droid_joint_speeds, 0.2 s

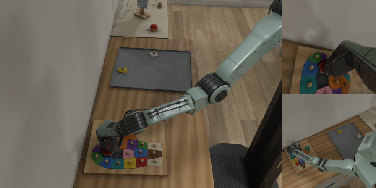R joints -31 42 52 -35 -76 66, 752 281 50, 3 -1 -100, 86 -52 3, 0, tips 20 42 149, 21 70 150, 8 53 86, -13 49 76. Torso joints 706. Base. Camera 586 976 1046, 3 -72 -70, -100 -5 1

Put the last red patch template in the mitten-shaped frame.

[0.01, 0.02, -0.03, 0.02, 0.01, -0.03, 1.00, 0.000, 0.000, 0.000, 0.000, 0.000, 0.000, 0.000, 0.000, 0.000, 0.000, 0.000, 0.000, 0.000, 0.000, 0.000, 0.00]
